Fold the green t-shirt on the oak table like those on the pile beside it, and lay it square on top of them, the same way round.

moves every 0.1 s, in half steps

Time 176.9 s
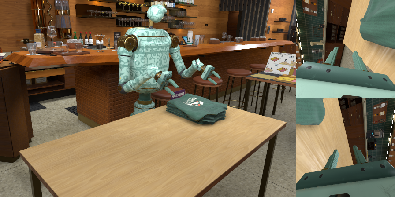C516 R542586591562543434529410468046e458601662 L629586673562543434471590531046e580595772

hold
B501499500
B502498500
B504497500
B504496500
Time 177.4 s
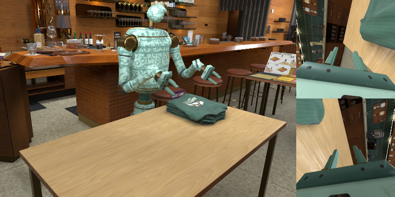C516 R542586590562543434529410468046e458601661 L629586672562543434471590531046e580595771

B499500500 E499500
E491500
E474499
E449498
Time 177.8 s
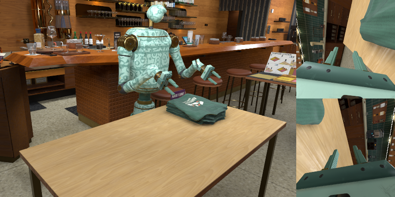C516 R542586591562542434529409469046e458601661 L629586673562543434471591531046e580595771

E422497
E396497
E372496
E352496
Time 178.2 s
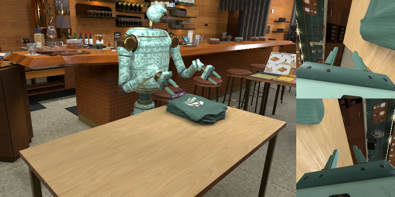C516 R542586590562543434529410468046e458601661 L629586672562543434471590531046e580595771

E337495
E327494
E323494
E324494
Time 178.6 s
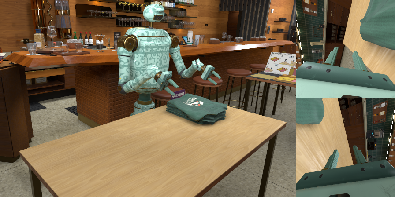C516 R542586590562543434529410468046e458601661 L629586672562543434471590531046e580595771

E331495
E343495
E359496
E380496
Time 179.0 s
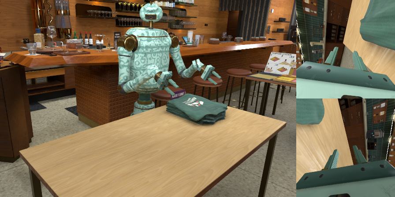C516 R542586590562543434529410468046e458601661 L629586672562543434471590531046e580595771

E405497
E434498
E462499
hold
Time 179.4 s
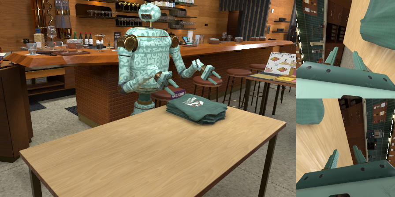C516 R542586590562543434529410468046e458601661 L629586672562543434471590531046e580595771

hold
hold
hold
hold
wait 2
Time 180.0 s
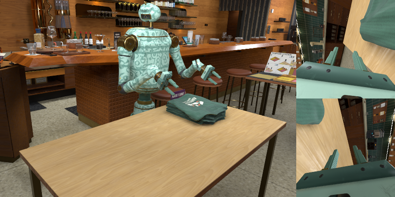C516 R542586590562543434529410468046e458601661 L629586672562543434471590531046e580595771

B500495500
B498485500
B496475500
B495467500
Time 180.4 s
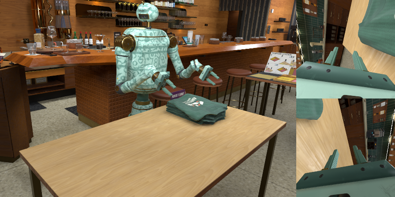C516 R536586586561543434529410468046e454601658 L623586668562543434470590531046e575595768

B494460500
B493454500
B493452500
B493451500
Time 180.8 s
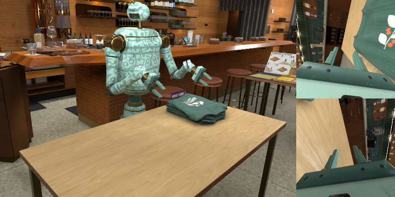C516 R522586576562543434529410468046e438601647 L609586658562543434471590531046e560595757

B493453500
B494456500
B495462500
B495470500
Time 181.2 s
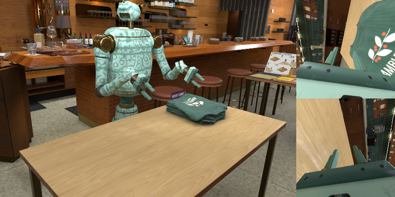C516 R505586563562543434529410468046e423601636 L592586645562543434471590531046e545595746

B496478500
B498488500
B499495500
B499496500
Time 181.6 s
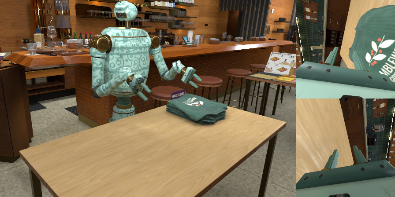C516 R501586561562543434529410468046e418601632 L589586643562543434470590531046e539595742

B497492500
B494487500
B491481500
B490476501
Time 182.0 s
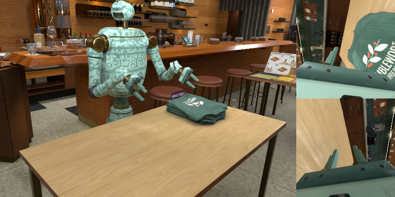C516 R495586559562543434529410468046e412601630 L582586641562543434470590531046e534595740

B489473501
B487469501
B485465500
B483462500
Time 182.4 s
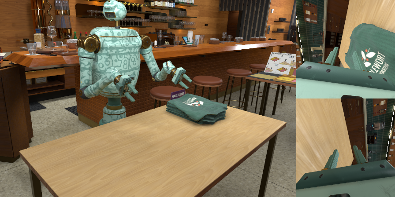C516 R481586554562543434529410468046e399601625 L568586636562543434470590531046e521595736

B482460501
B481457501
B481455501
B480453501
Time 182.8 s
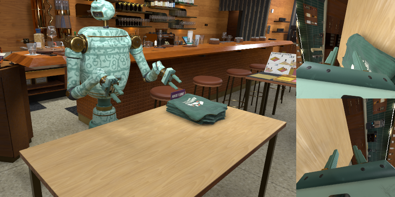C516 R462586547562543434529410469046e381601618 L549586629562543434470590531046e502595729

B479452501
B479451501
B479452501
B479452501
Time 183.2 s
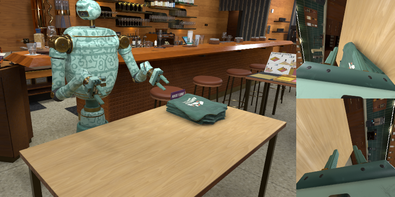C516 R441586539562543434529410469046e360601610 L528586622562543435470590531046e481595721

B480453501
B481454501
B481456501
B482459500
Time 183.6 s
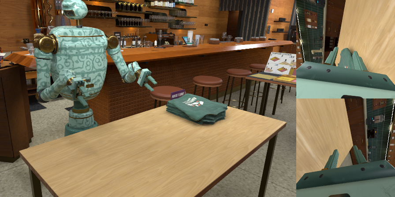C516 R422586531562543435529410469046e340601602 L509586614563543435470590531046e461595714

B483462500
B485464501
B486468501
B488472501
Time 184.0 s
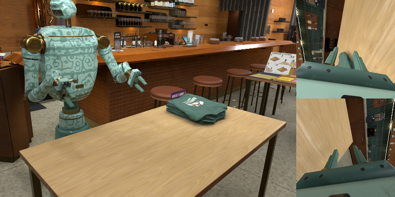C516 R407586526562543435529410469046e325601596 L494586609563543435470590531046e445595708

B489476500
B491480500
B494485500
B496490501
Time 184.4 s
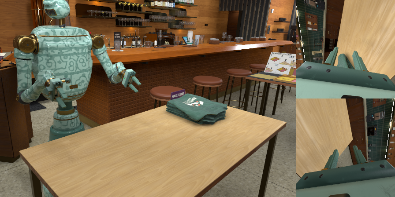C516 R399586523563543435529410469046e316601593 L486586606563543435470590531046e436595705

B498494500
B499496500
B500493500
B500486500
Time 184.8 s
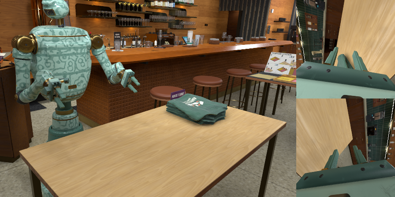C516 R398586522562543435529410469046e314601592 L484586605563543435470590530046e434595703

B500478500
B500471500
B500464500
B500458500
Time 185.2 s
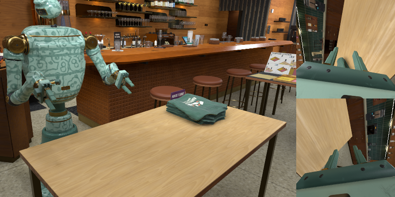C516 R388586512562543435529410469046e305601583 L475586595563543435470590530046e425595695

B500453500
B500449500
B500446501
B500443501
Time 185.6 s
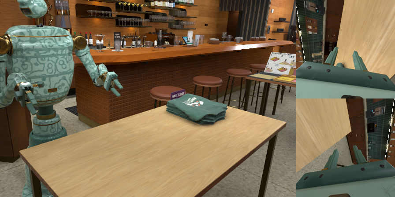C516 R372586497563543435529410469046e290601568 L459586580563543435470590530046e410595680

B500442500
B500442500
B500443500
B500445500
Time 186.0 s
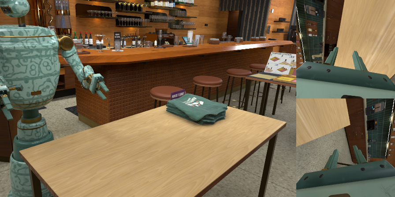C516 R355586479563543435529410469046e272601551 L441586563563543435470590530046e392595663

B500448500
B500451500
B500456500
B500462500
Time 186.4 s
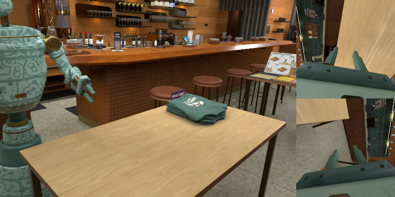C516 R340586465563543435529410469046e257601536 L427586548563543435470590531046e377595648

B500469500
B500476500
B500484500
B500491500
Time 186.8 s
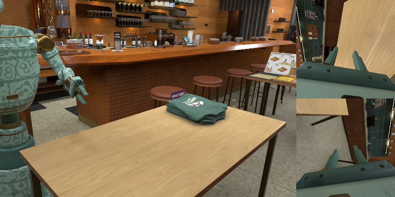C516 R334586459563543435529410469046e250601529 L420586542563543435470590531046e370595641

B500496503
B500493509
B500486519
B501477529
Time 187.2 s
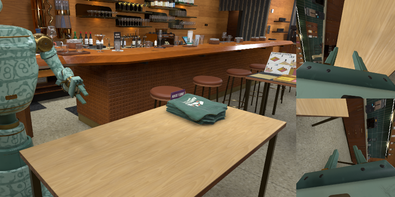C516 R336586458565543437530410470046e249601525 L419586545565543437469590529046e366595641

B501470539
B502464547
B502458555
B503452562
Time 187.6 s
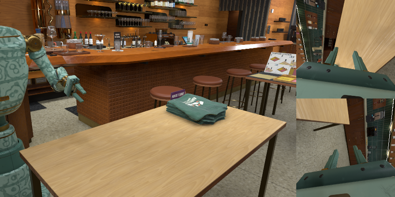C516 R345586455573543447535410475046e249601510 L414586552574543448465590524046e349595640

B503448567
B503445571
B504443574
B504442575
